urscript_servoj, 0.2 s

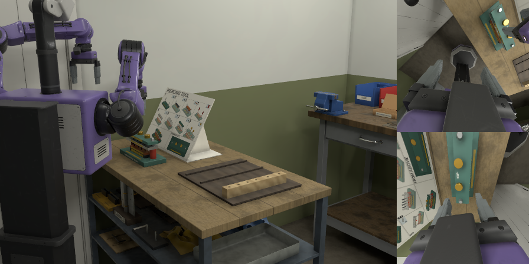R joints 137 -9 18 66 18 -83 167, 590 -75 198, 0 0 -100, -85 53 0, 60. L joints 151 20 54 86 1 -111 83, 460 90 361, 0 0 -100, 0 -100 0, 94. Torso joints 750. Base. Camera -1212 -800 621, 94 23 -26, 23 -97 -1
servoj([2.3844, -0.1609, 0.3118, 1.1546, 0.3100, -1.4434, 2.9110]) # right
rq_move(93) # right
servoj([2.6310, 0.3545, 0.9458, 1.5055, 0.0146, -1.9299, 1.4535]) # left
rq_move(0) # left
set_torso([0.750])
set_base([0.000, 0.000, 0.0000])

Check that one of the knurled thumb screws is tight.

servoj([2.4231, -0.1586, 0.3431, 1.1250, 0.3387, -1.5365, 2.9663]) # right
servoj([2.6288, 0.3541, 0.9457, 1.5064, 0.0114, -1.9266, 1.4524]) # left
set_torso([0.751])
